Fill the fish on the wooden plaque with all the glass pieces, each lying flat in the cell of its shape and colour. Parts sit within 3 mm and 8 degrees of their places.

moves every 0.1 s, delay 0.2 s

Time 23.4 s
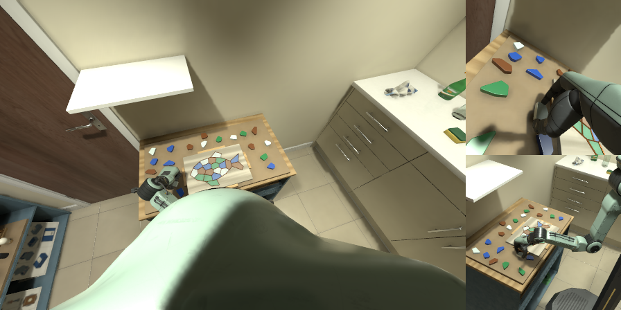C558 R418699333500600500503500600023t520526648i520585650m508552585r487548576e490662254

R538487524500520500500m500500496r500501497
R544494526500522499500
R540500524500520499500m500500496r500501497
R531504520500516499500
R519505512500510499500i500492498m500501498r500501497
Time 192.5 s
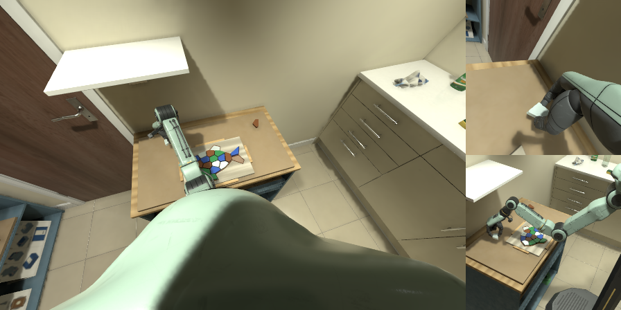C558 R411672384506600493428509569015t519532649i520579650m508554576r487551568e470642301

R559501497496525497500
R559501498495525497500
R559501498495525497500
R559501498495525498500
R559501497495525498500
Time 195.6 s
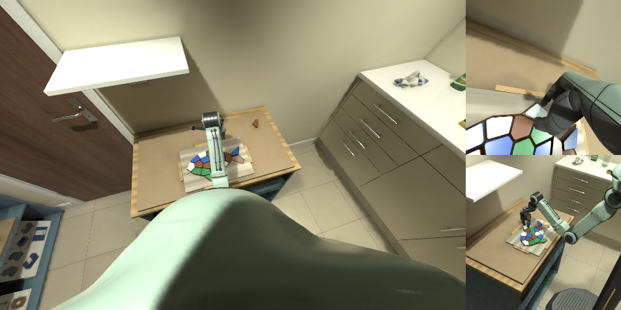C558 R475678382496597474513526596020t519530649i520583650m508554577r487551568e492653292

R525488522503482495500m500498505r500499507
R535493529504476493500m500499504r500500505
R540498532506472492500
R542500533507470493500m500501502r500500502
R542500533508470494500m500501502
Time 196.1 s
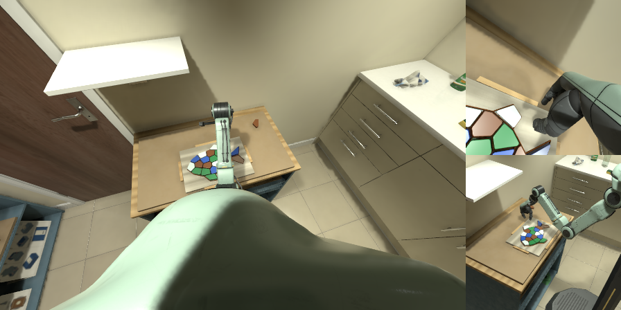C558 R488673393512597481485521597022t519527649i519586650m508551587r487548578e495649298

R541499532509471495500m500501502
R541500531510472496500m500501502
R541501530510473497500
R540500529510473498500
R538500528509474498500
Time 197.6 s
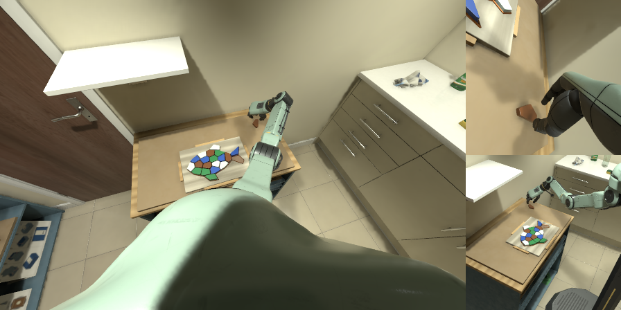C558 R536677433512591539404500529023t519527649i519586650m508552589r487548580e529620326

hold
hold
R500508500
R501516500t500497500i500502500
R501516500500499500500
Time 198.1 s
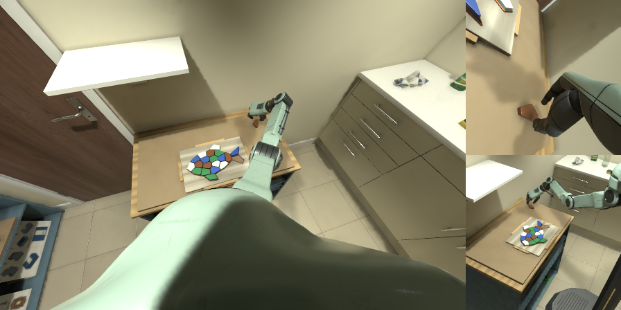C558 R536678433512591539404500530023t519527649i519586650m508552589r487548580e529620326

R501512500
R501508500
R501505499
hold
hold
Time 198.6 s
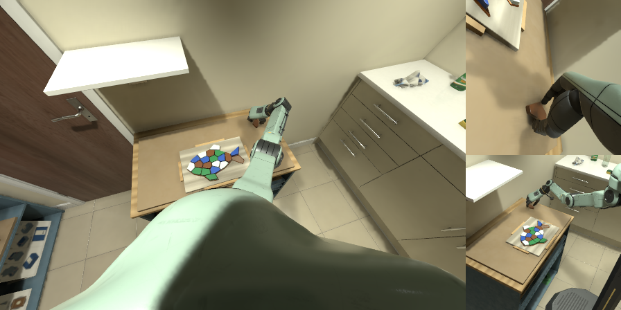C558 R536685433512591539404500529027t519524649i520587650m508552590r487548580e530618327

hold
R499501499t500504500i500495500
Rt500506500i500493500
R500501499i500493500
Rt500505500i501493500
Rt500504500i500497500
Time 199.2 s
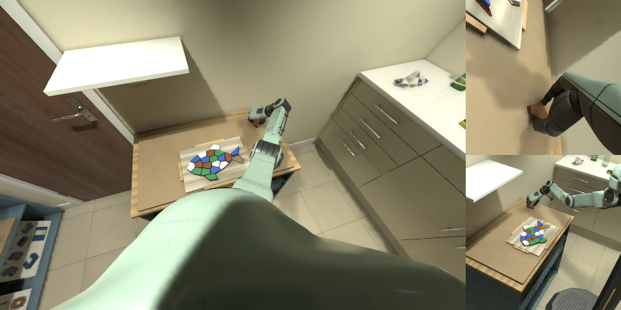C558 R536686433512591539404500529020t519529649i520582651m508552590r487548580e530618327

Rt501502500i501495499m500500499
Rt501506498i502491497m500500497r500500497
R500500500t501507498i502490497m500499496r500500496
R500495500t501509498i501491498m500500496
R500489499t501510498m500500496r500500497
R499483499500501500500m500500496r500500497
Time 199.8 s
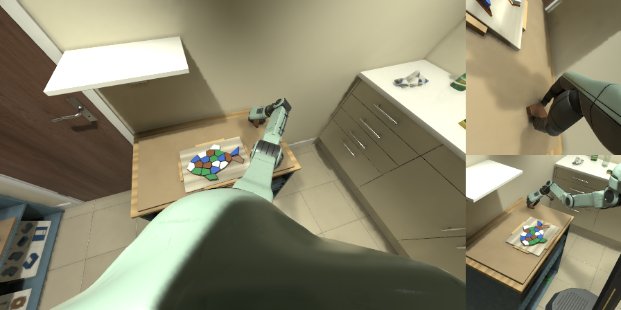C558 R536686433512591539404500529017t519529649i521578650m508552586r487548576e530619326

R498479497500502500500t501509498m500500496r500500497
R497477494500505500500m500500496r500501497
R495481490500508500500t501508499m500500496r500501497
R492487486500511500500
R490494482500514500500m500501497r500501497
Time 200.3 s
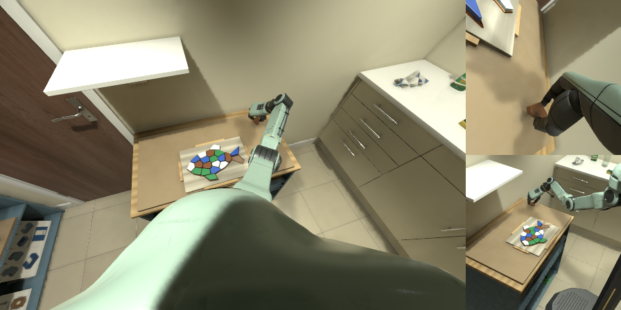C558 R536677431513591539405500533017t520530648i521579650m508552580r487549572e528624323

R489498480500516500500
R488499477500518500500
R487499474500521500500m500501499r500502499
R484500470500524500500
R482500466500527500500
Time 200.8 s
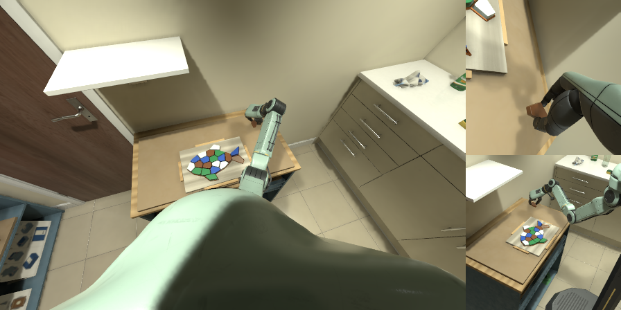C558 R531673419525591533420500561017t520530649i521579650m508553576r487550568e518644305

R481500463500530500500
R481500462499532500500
R481500461499532500500
R480500461499532499500
R480500461499533499500
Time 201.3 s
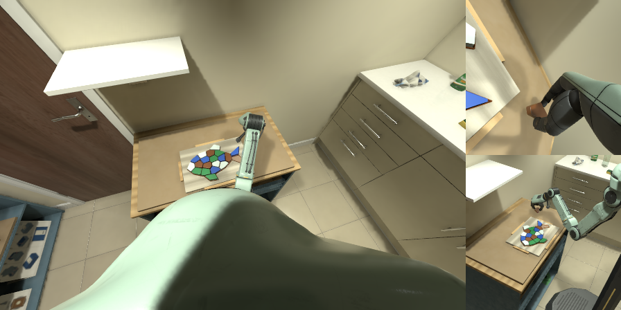C558 R523673401536592517458499591018t520530649i521579650m508554575r487552567e507654288

R480501460499534499500
R480501457499536499500
R480501458499535500500
R483503463499530500500
R487504472498524500500
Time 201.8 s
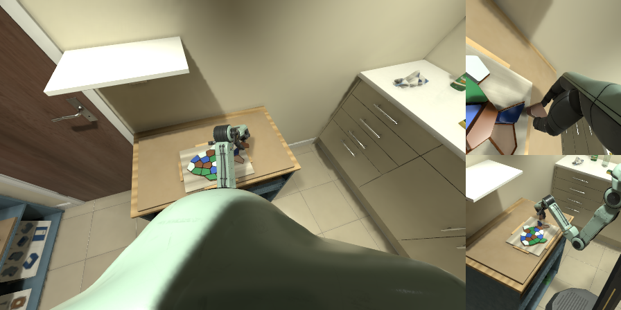C558 R512673374539592490527499596018t520530649i520579650m508554575r487552568e496659274

R492505484498514500500
R496505494498506500500
R498505499
hold
R500501500499500500500
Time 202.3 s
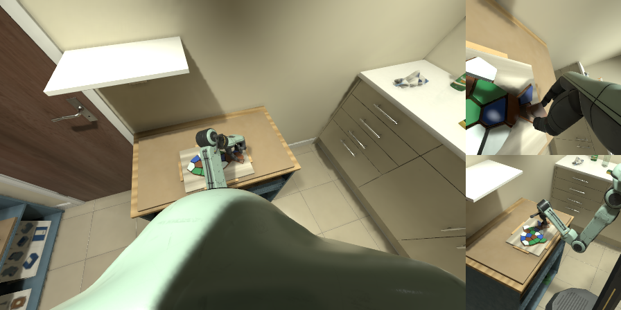C558 R507675363534592479555499584018t520530649i520579650m508554575r487552568e494660273

hold
hold
R501506501500501500500
R501512501
R501513500500501501500
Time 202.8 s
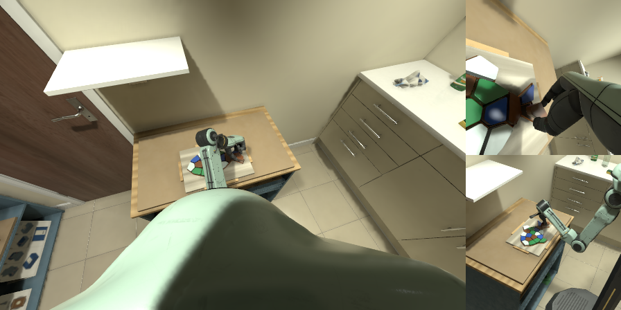C558 R507676363534591478555500584018t520530649i520579650m508554575r487552568e493659274

R501510500
R501507500
R501504500
hold
R500500500
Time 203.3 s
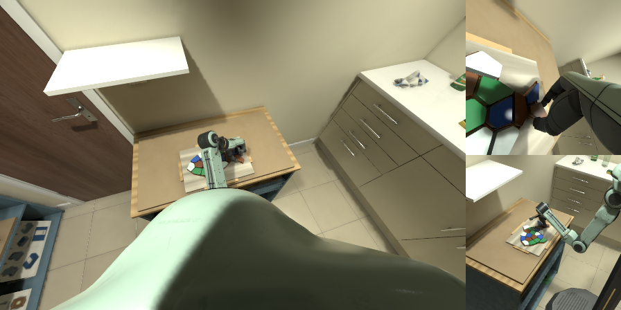C558 R507681363533592477556501583018t520530649i521579650m508554575r487552568e494660272

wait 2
R500501500t500505499i500496499
Rt500499500i500499500
R500501500i500501500
R500499500t500499500
R500495499i500501500
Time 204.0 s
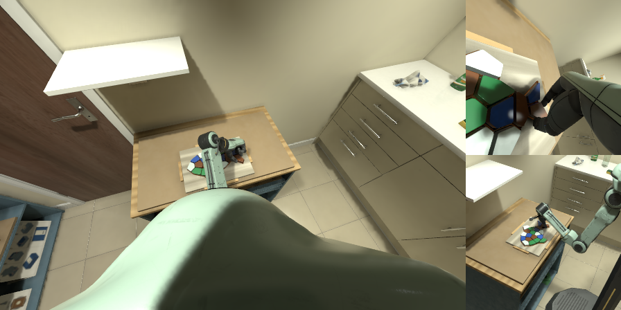C558 R508682363533592477556501583019t520529649i520579650m508554575r487552568e494660272

R500491500t500499500i500501500
R500488500t500496500i499505500m500500501r500500501
R500487500t500497500i499505500m500499506r500498505
R500492500t500499500m500499507r500499506
Rt500501500m500500507r500499506
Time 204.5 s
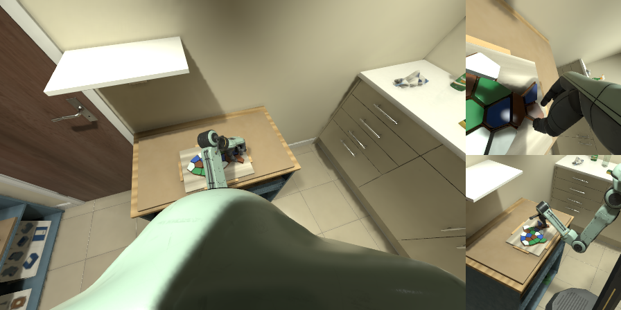C558 R508679363533592477556501583022t520527649i520582650m508554576r487552568e494660273

Rm500500503r500499506
Rm500500503r500498505
R500499500m500500503r500498504
R502498500t500496500i500504500
R506497500501499502500t500493500i500507500m499500503
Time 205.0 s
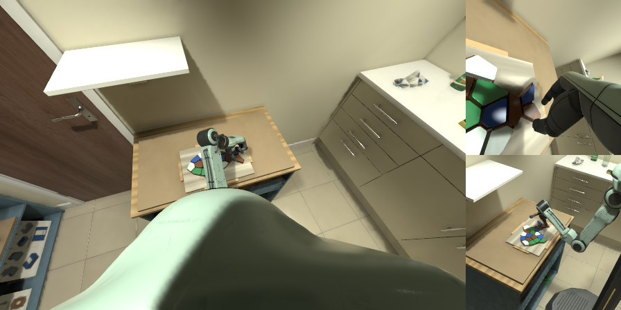C558 R508677363533592477556501583024t520526649i519586650m508553584r487549578e494659274

R515492501504497505500t500490500i500509500
R525486501506495508500t500489500i500510500m500500502
R533482501507494511500t500489500i500511500m500500502
R538481501508494513500t500489500i500511500
R538480502508494513500t500489500i500511500
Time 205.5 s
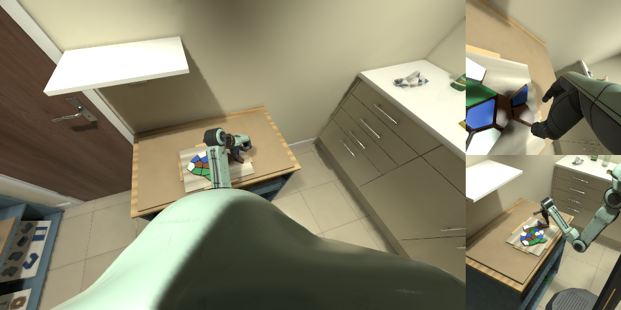C558 R515672364525596484551501586042t519514649i519598651m508553589r487548580e498660272

R535481502508494512500t500489500i500510500
R529484501506495510500t500489499i500510499
R523488501504496508500t500489500i500510499
R514493501503497505500t500490499i500510498
R506497501t500493499i500507499
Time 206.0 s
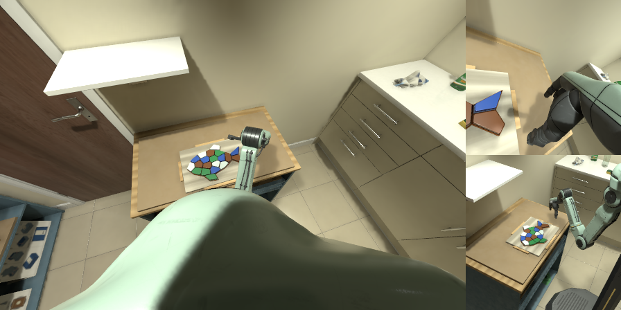C558 R532663366505600497542500591066t519498649i519614650m508553590r487548580e506660273

hold
hold
hold
hold
hold
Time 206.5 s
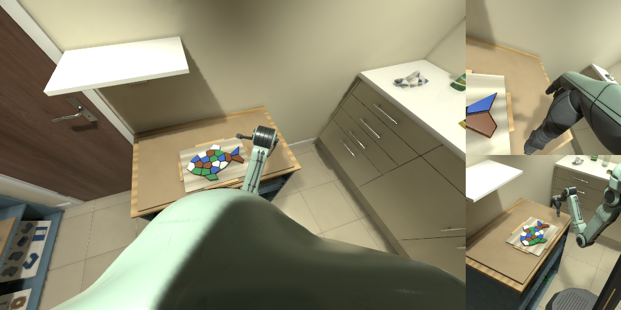C558 R535661367500600500540500592083t519487648i519625648m508553590r487548580e508659274

hold
hold
hold
hold
hold
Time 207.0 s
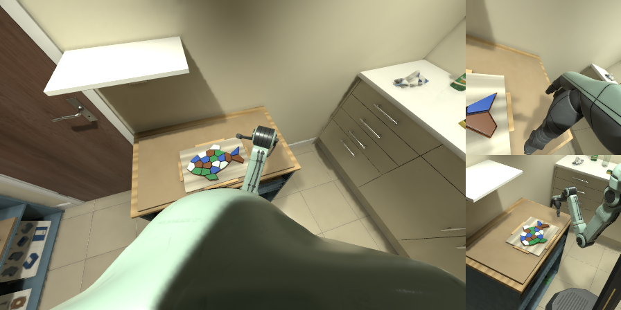C558 R535661367500600500540500592083t519487648i519625648m508553590r487548580e508659274

hold
hold
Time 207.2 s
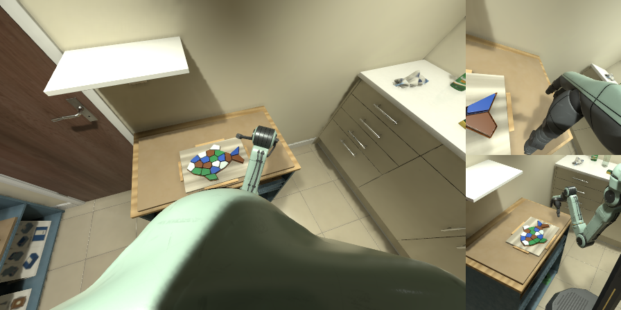C558 R535661367500600500540500592083t519487648i519625648m508553590r487548580e508659274

hold
hold
hold
hold
hold
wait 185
done
